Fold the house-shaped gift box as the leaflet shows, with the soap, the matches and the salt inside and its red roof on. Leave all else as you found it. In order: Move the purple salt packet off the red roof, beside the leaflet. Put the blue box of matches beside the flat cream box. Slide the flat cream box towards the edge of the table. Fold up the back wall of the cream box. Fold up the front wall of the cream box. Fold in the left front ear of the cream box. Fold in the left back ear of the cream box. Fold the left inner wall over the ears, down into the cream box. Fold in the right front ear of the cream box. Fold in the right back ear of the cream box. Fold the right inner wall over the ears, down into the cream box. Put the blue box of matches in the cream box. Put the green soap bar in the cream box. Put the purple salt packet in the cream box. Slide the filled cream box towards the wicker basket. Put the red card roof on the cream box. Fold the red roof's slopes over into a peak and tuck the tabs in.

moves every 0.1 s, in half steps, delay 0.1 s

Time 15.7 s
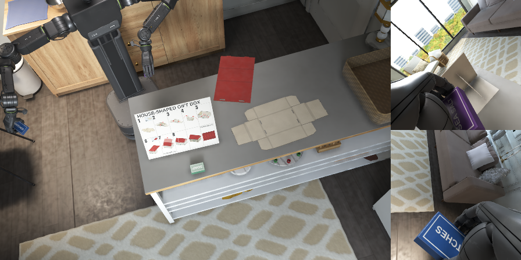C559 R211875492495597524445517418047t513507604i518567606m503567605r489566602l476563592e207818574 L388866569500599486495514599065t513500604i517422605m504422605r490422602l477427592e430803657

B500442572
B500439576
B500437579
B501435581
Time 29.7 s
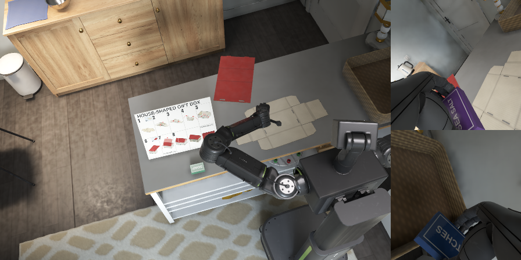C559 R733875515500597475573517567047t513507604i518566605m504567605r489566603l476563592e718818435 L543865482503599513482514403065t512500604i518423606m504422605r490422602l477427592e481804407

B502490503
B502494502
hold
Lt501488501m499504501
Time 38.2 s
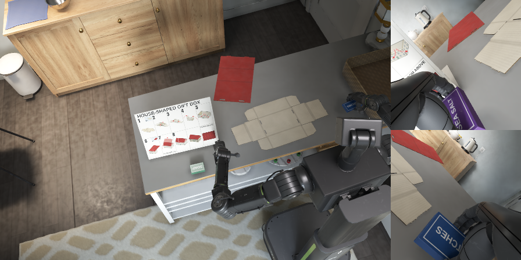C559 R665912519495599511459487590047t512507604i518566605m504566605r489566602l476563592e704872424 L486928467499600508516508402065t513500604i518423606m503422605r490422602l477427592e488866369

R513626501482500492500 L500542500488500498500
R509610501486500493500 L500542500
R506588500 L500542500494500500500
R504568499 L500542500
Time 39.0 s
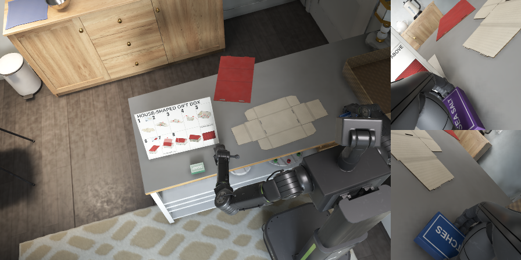C559 R667940519500600500459500591047t513507604i518566605m504566605r489566602l476563592e695878429 L486940467500600500516500401065t513500604i518423606m503422605r490422602l477427592e492871375

hold
Lt499487500
hold
Rt500510500i500495500m500498500r500498500 Lt499491500i500505500m500503500r500501500
Rt500503500i500498500m500499500r500499500 Lt500497500i500502500m500501500l500499500
R499500498t500499500i500501500m500501500r500501500l500501500 L500500500t501500500i500499500m500499500r500499500
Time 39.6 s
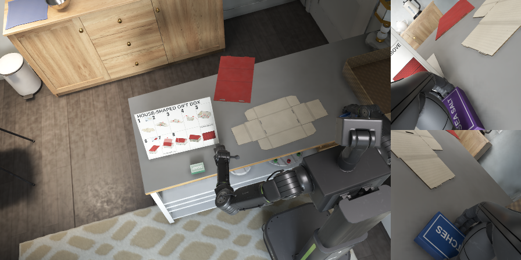C559 R667941519500600500459500591047t513506604i518566605m504566606r489566602l476563592e695878429 L486941467500600500516500401066t513501604i518423605m503422605r490422602l477427592e492871375

Rt500499500i500501500m500501500r500501500l500502500 Lt500501500i500499500
R501496497t500499500i500502500m500502500r500502500l500503500 L500496500t500502500i500498500m500498500r500498500l500498499
R502484499t500498500i500502500m500503500r500503500l500503500 L499482498502500499500t500502500i500498500m500497500r500497500l500497499
R502468499503500501500t500495500i500507500m500507500r500507500l500507500 L499466498504500500500t500505500i500495500m500494500r500494500l500493497
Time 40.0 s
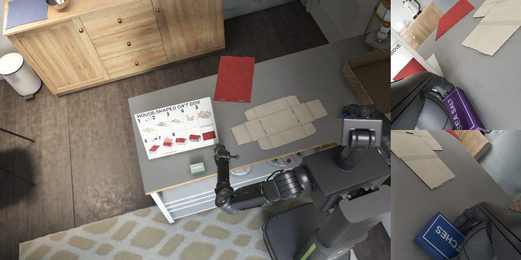C559 R667940519500600500459500591052t513504604i518569605m504569606r489568602l476566592e695878429 L486940467500600500516500401071t513503604i518420605m503420605r490420602l477425592e492871374

R496456501505500502500t500490500i500512500m500512500r500513500l501513498 L503456501506500500500t500508499i500494500m500491500r500493500l500489495
R491452504506500504500t500487499i500514500m500516500r500514500l501516496 L507452508507500502500i500494499r500493500l500490495
R472456511505500502500i500514499m500515500r500513500l500513495 L522458523i500496499r500495500l500494497
R451466522502498499500t500495499l500508496 L536466542501502502500l500497499
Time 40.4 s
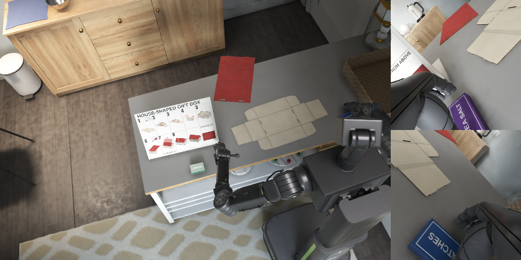C559 R667934519499600503459497591078t513492604i518583606m504583606r489582602l477582589e697877428 L486934468500600503516503401081t513511603i518414605m503411605r489412602l477414587e490869373

R419480534500498496500r500506500l500504498 L555478569499502503500i500497499
R394488548498496494500 L573488592495502504500
R378494555498496494500 L585494606495502504500
R368494559498496494500 L592496614495502504500
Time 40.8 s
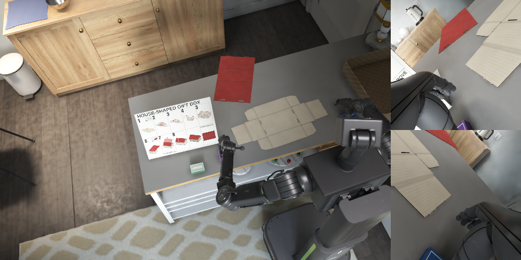C559 R655931524501600502458498591081t513490603i518589604m504590606r489590602l477587586e692879432 L494931478498600502515502401081t513511603i518412604m503411605r489410602l477414587e493872379

R366496559500496494500 L593494616495502504500
R364494558500496494500 L595494615495502504500
R364496558499496492500 L595494615494502507500
R366494557497496493500 L594494611
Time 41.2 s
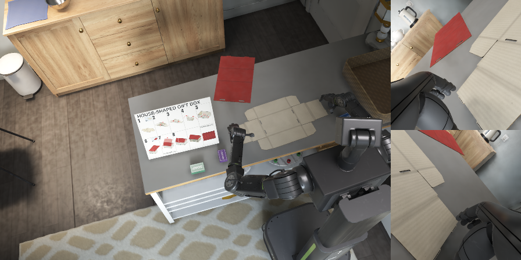C559 R635930533504600501456501590081t513490603i518589604m504590606r489590602l477588586e677881443 L508930495496600499514499401081t513511603i518411604m503411605r489410602l477414587e503877396

R378496550498496494500 L584496602496502506500
R397496543500496496500 L570496584497502503500
R431496527 L548496556
R460496514501498497500
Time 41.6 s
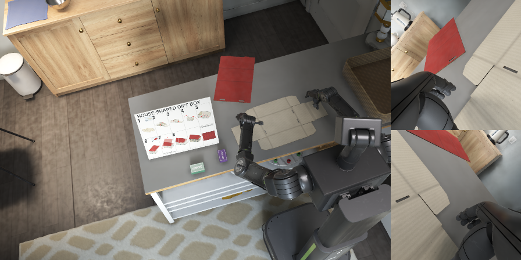C559 R617930541507600500454503589081t513490603i518589604m504590606r489590602l477588586e661879453 L520930511494600496513497401081t513511603i518411604m503411605r489410602l477414587e515875414

hold
hold
L502502499500500500500
hold
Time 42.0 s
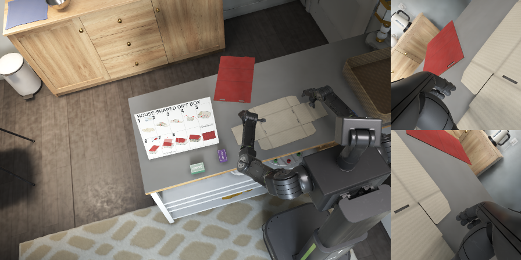C559 R614929542508600500454504589081t513490603i518589604m504590606r489590602l477588586e656878456 L522929513494600496513497401081t513511603i518411604m503411605r489410602l477414587e518874418

hold
R500524500492500497500 L500522500491500499500
R500546500487500494500 L501544502485500500500
R499564503481500490500 L500562504478500498500
R499568503478500489500 L500568504478500498500
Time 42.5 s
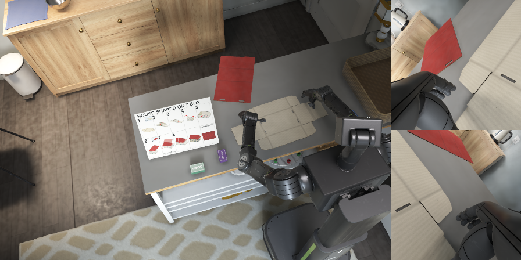C559 R614933542510599496454508588081t513490603i518589604m504590606r489590602l477588586e653876458 L522933513494599491513492401081t513511603i518411604m503411605r489410602l477414587e521873422

R500550500484500491500 L501550502482500498500
R499530498 L501530497
hold
hold
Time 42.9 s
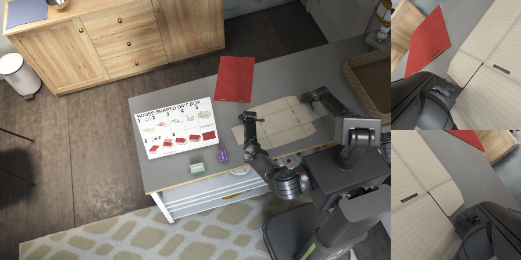C559 R614939543513598489454516588081t513490603i518589604m503589605r489590602l477588586e647872461 L522939514495598483513484402081t513511603i518411604m503411605r489410602l477414587e526869427

hold
Rm501499500
R500510496 Lt500499500
R500508485 L506506489
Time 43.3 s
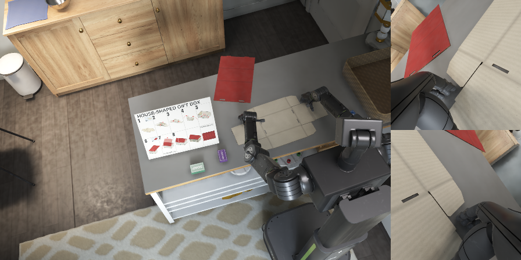C559 R614939542514599489455516588081t513489603i518589604m503590605r489590602l477588586e647872462 L522939513495598483513484402081t513511603i518411604m503410604r489410602l477414587e527869428

R501506470 L515504477m501501501
R505504453 L519504462497502499500
R510504438497502499500m502497502 L523502450m502504502
R516502427m502495502 L523504439497504499500m502505502e457532442
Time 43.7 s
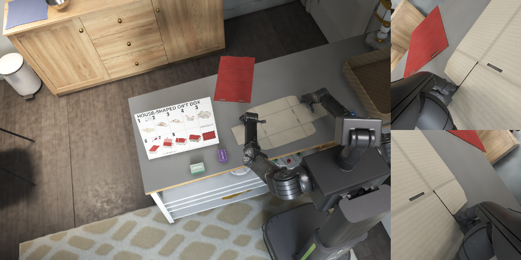C559 R614939539514598489455516588081t513489603i518589604m503593604r489590602l477588586e650875459 L524939511495598483513484402081t513510603i518411604m503407604r489410602l477414587e525872424

R522504420 L524504430
R525504417497504499500m501494502 L524504426497504499500m501505501
R526504414 L524504424
R526504414496504500500m500495501 L524504424497504499500
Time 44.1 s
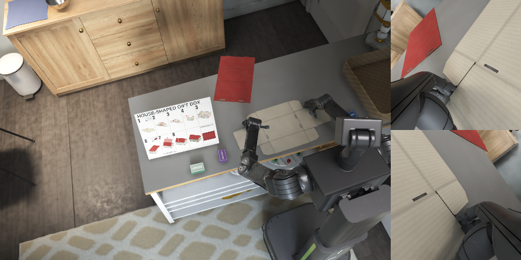C559 R617939526513599489456516589081t513489603i518589604m504591605r489590602l477588586e661884447 L528939500494598483511484402081t513510603i518411604m504411606r489410602l477414587e518878412

R526506412 L522504425
R526506414496504500500m500496501 L524504424497504499500
R526506414 L524504424
R528506414 L524504424497504499500
